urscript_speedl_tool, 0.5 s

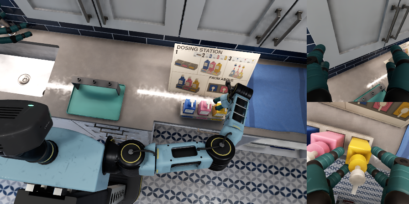R 353 1044 342, -2 99 10, 99 1 14, 46, tips 18 -31 131, 19 31 131, -19 22 129, -19 -23 129. L -463 600 491, 59 24 77, 79 -1 -61, 112, tips 19 66 131, 19 -66 131, -19 -66 131, -19 66 131. Base. Camera 1201, 0 95 32, 100 0 0

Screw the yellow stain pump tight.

speedl(in_tool([-0.003, 0.000, 0.002, 0.00, -0.10, 0.16]), a=5) # right
rq_move(149) # right
set_thumb([0.000, 0.000, 0.000]) # right
set_index([0.000, 0.000, 0.000]) # right
set_middle([0.000, 0.024, 0.005]) # right
set_ring([0.000, -0.025, 0.006]) # right
speedl(in_tool([0.001, 0.002, -0.001, 0.00, 0.00, 0.00]), a=5) # left
rq_move(0) # left
set_thumb([0.000, 0.000, 0.000]) # left
set_index([0.000, 0.000, 0.000]) # left
set_middle([0.000, 0.000, 0.000]) # left
set_ring([0.000, 0.000, 0.000]) # left
set_base([0.000, 0.000, -0.002])
